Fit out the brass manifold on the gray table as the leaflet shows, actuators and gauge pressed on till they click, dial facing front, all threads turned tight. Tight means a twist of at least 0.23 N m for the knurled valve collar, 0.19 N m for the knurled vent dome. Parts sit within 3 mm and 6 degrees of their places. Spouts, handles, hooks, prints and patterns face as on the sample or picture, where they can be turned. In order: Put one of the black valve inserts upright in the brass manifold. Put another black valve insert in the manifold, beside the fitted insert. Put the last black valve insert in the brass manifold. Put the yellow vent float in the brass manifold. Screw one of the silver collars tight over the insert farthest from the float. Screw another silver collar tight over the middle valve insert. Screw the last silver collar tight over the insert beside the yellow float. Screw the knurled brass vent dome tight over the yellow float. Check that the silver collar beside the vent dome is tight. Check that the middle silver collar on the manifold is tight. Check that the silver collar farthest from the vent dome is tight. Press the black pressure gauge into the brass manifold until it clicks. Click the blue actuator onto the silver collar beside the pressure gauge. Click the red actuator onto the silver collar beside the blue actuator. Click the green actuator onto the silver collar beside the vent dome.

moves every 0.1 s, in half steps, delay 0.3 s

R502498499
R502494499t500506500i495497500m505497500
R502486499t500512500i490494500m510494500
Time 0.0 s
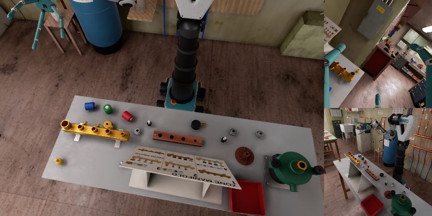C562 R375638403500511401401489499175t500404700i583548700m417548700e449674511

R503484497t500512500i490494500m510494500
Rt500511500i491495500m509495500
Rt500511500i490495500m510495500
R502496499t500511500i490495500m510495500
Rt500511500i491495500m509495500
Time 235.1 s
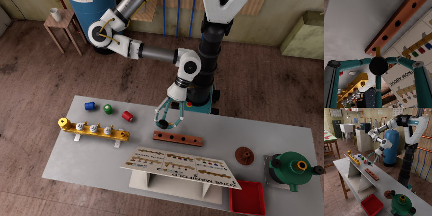C562 R494706338463578450506448415039t500476698i523514700m478514699e438644409

R425474491478488543500
R425474491478490543500
R427476490480492542500e478480524
R425478489480492542500e482480521
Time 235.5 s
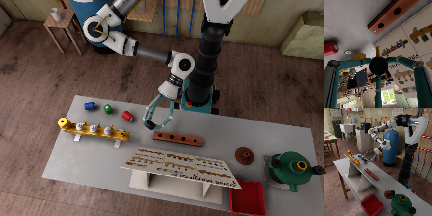C562 R480701336451560437526441423039t500476698i523514700m478514699e433640413

R427482488481494544500t500526492i461478482m538478483e483484518
R429494490482496542500e489494516
R436506490483496537500e495500510
R449518492487498530500e500508506
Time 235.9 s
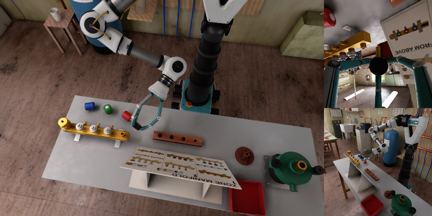C562 R466695333442538428546442433039t500476698i523514700m478514699e430638417

R462524494490498522500e504518511
R480524498494500515500e506522513
R492520501e505522515
hold
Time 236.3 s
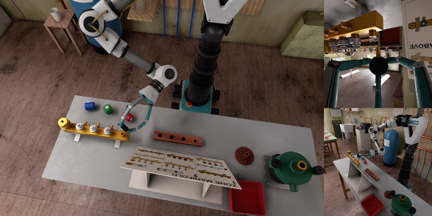C562 R453695331438516423560448440039t500475698i523514699m478514699e429638419

R501504502
hold
hold
R503496501
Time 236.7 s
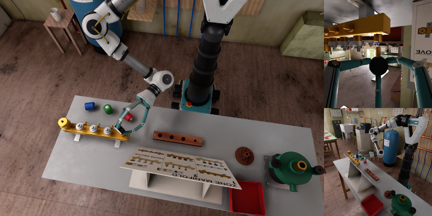C562 R450698330437510423564450441039t500475698i523514699m478514699e430641420

hold
R503500501498500501500i460478481
R503506501
R503512501496500499500
R503516501
R501520502
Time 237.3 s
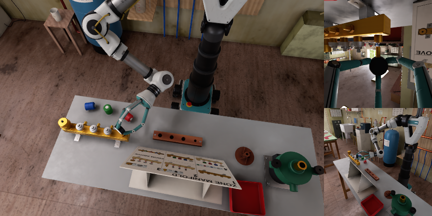C562 R450698330437510423564450441039t500475698i523514699m478514699e430642421

R503522503
R503518503
R503514501
hold
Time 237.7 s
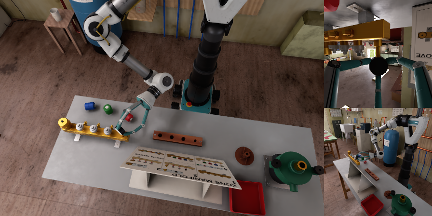C562 R450701330437509423563449442039t500475698i523514699m477514699e431644420

Rt500526492m539480482
hold
hold
Rt500513497i479488493m521489494
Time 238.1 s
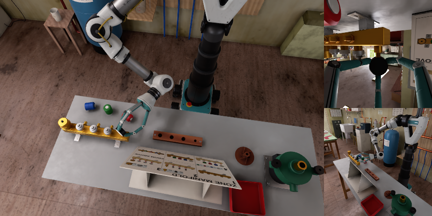C562 R450705330437509423564449442039t500475698i523514699m477514699e433645420

R503496501t500499500i499500500m500499500
Ri500501500m499500500
Rt500499500i501501500m499501500
R503496501t500499500i501501500m499501500
Rt500498500i502501500m498501500
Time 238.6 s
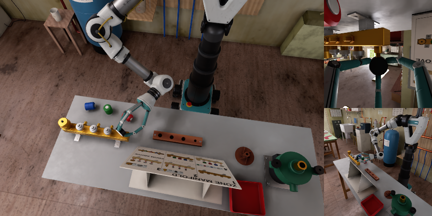C562 R450705330437509423563449442041t500474698i524514700m477514699e433645420

Rt500494500i505503500m495502500
Rt500494501i504502500
hold
hold
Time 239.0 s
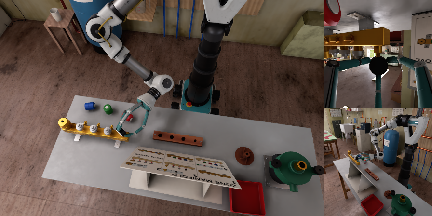C562 R450705330437509423563449442046t500472698i526516700m475515700e433645420

hold
R503498501498500501500
hold
R503498501497500499500
R506496504
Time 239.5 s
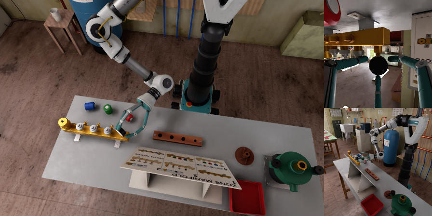C562 R450705330437509423563449442056t500466699i530518700m471517700e432645420

R509496510
R516494518
R525494525502500499500
R531490530506500498500e499500503
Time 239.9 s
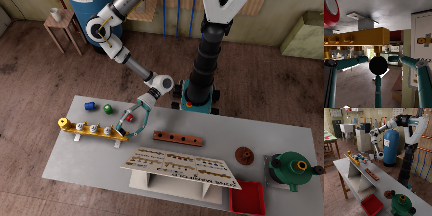C562 R451704331437508423563448443056t500466699i530518700m471517700e433646420

R533486531509500497500e493492504
R527482525517500494500e485480507
R516478518527498491500
R504474507534498489500t500505500i495497500m504497500
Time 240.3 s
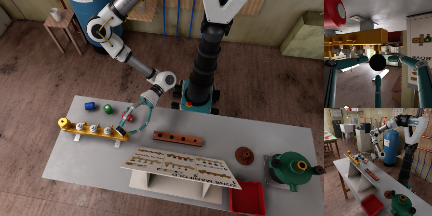C562 R454704334437510423563448442056t500466699i530518700m471517700e433646421

R496470499539496485500
R492470494543496484500t500505500i495497500m504498500
R489468491545494483500t500505500i495497500m505498500
R489468491542492482500t500503499i495497499m505498499
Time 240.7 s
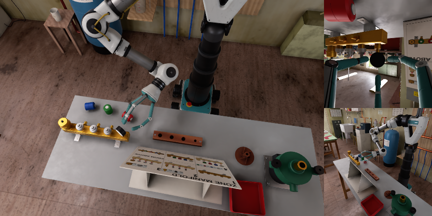C562 R457701337439526425561455434051t500469699i527516700m472516700e430642422

R486470490542492482500t500513497i484490495m517490495e465426528
R486470490542490482500t500502500i497498500m502498500e470426525
R488470489542490482500t500509498i489493497m511494497
R488470489542490480500t500494502i508505503m492505503
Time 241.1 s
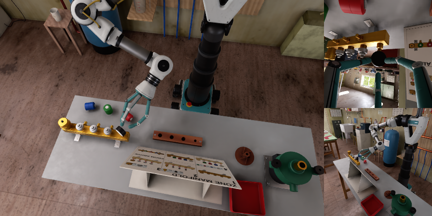C562 R455698336445551434559467426037t500474699i521512699m478513699e423631427

R486472490542488480500
R485472488543488477500
R484474489541488478500
R485474488541488478500m499500500
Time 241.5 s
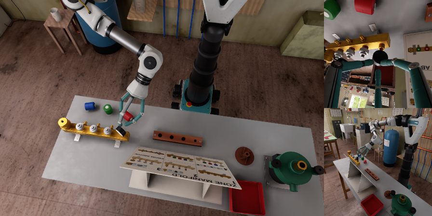C562 R452695335456572447561480423025t500479698i515509698m484510698e419619430

R485474488541486476500
R485476488541486476500
R485480488538484475500
R488488489538484475500
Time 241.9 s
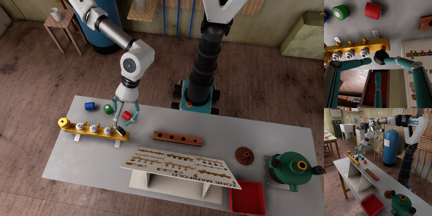C562 R450692333470588464565491424037t500475700i521512700m479512700e417611431

R488496489536486475500
R491504490532488477500
R493514492525488481500
R494518496518492486500
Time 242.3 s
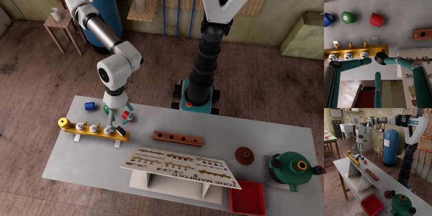C562 R448690332487598484571498429037t500475700i521512700m478512700e418606427

R497520499512494492500e509500476
R500516500507498496500
hold
hold
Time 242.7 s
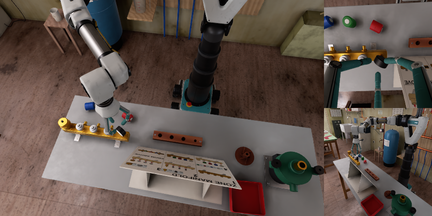C562 R447693332499600498575500434037t500475700i521512700m478512700e420606420

hold
R501506504e499496504
R501516502
R501530502498500501500
R503540501498498501500t500503500i497498500m503499500
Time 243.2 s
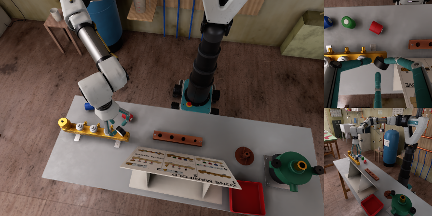C562 R447695331500600501575500434037t500475700i521512700m478512700e421606418

R503538503t500505500i495497500m505498500
R503530503t500505500m505497500
Rt500505500i495497500m504497500
R503504501498502501500t500505500i495497500m504497500
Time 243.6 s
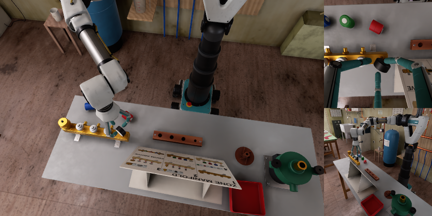C562 R447700331500600500575500434036t500476700i520512700m479512700e421606418

Rt500505500i495497500m505497500
R503498501500502500500t500505500i499500499m501500500
Rt500505500m500501499
Rt500505498i489494496m510495496
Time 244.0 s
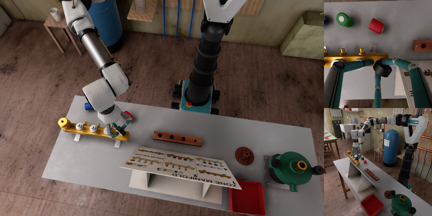C562 R447704331500600499576500434022t500484700i515508700m484509700e422608418

R503498501t500515494i475485490m525486490
Rt500525488i463478481m537479482
Rt500528487i461479479m539479480
hold
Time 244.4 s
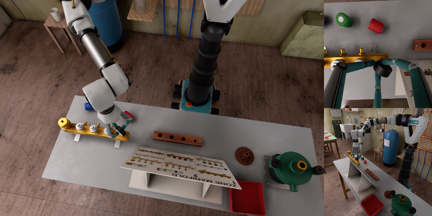C562 R447704331500600500575500434019t500487700i515509700m484509699e422608417

R503498503500506500500t500525489i460480479
R503498503500514500500
R506498504500524500500t500524490
R506498504501534502500
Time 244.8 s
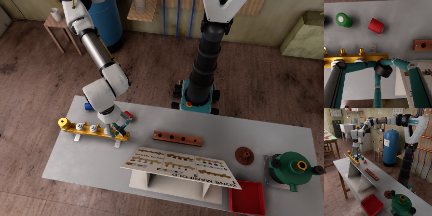C562 R447704331500600500575500434014t500490697i513507699m486507699e422608417

R506498504501542502500
R508498504500546500500
R508496504500548500500e499496503
R508498504500548500500i460480479m539480480
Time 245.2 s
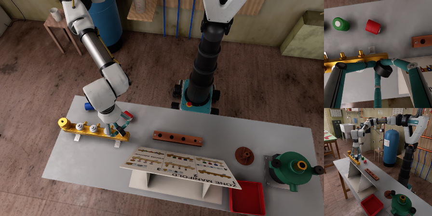C562 R447704332500600500566500425014t500490697i513507699m486507699e422608418

R508498504500548500500
R508498504500548500500
R508498504500548500500
R507498502500548500500
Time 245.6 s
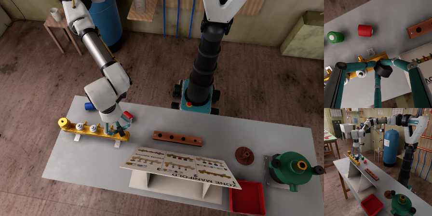C562 R448704332500600500543500410014t500490697i513507699m486507699e422608418

R509498501500548500500i459481479m539481480
R509498501501548502500
R507498502501548502500
R507498502500548500500
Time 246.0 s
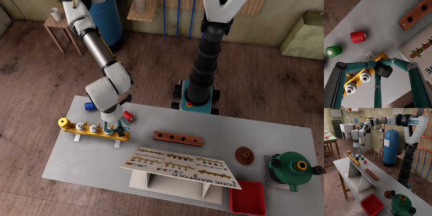C562 R449704333500600500515500401014t500490697i513507699m486507699e422609418

R506498500500548500500e501500497
R506498500500548500500
R508498499500548500500t500523490i458482479m540481480
R508498499500548500500
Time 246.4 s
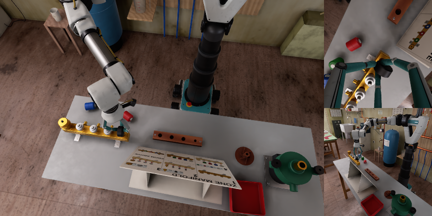C562 R450704333500600500485500401014t500490697i513507699m486508699e422609418

R506498500500548500500
R506498498500548500500
R506498498501548502500
R506498498501546502500e503498491
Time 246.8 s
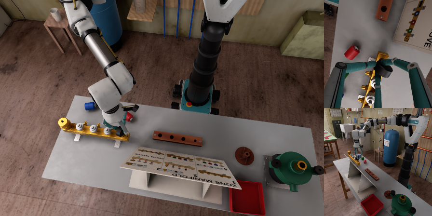C562 R451704332500600500457500410014t500490697i513507699m486508699e422610417

R506498498500546500500
R505498496500548500500t500523491i458483479m541482480
R506498498500548500500
R506500498500548500500
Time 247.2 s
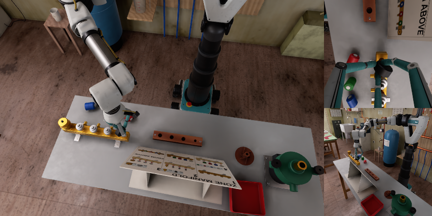C562 R452704332499600500433500425014t500490697i513507699m486508699e423610416

R503498497500548500500
R503498497500548500500
R503498497500548500500
R503500497500548500500
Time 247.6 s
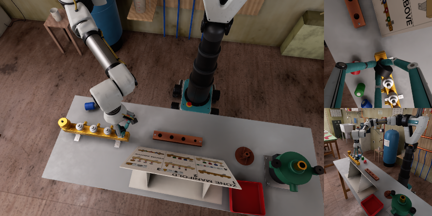C562 R452704331500600500415500448014t500490697i513507699m486508699e423610415

R503498497500548500500t500522491i458484479m541481479
R503498497501548502500e504498492
R503498497501546502500
R501498496500544500500
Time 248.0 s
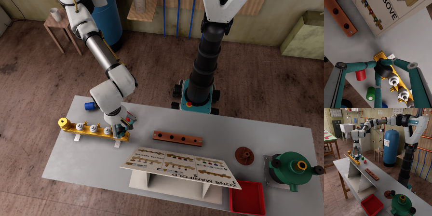C562 R453704330500600500402500478014t500490697i513507699m486508699e423611415

R501500497500538500500
R500498500500530500500
R501500502500518500500
R501498502
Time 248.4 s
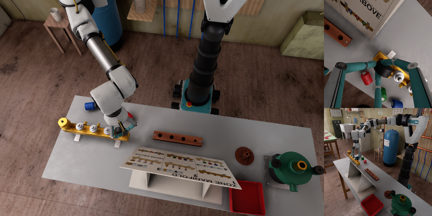C562 R453704329500600500400500503014t500490697i513507699m486508699e424611414

Rt500521492i457485479m542482479
hold
hold
R503500501
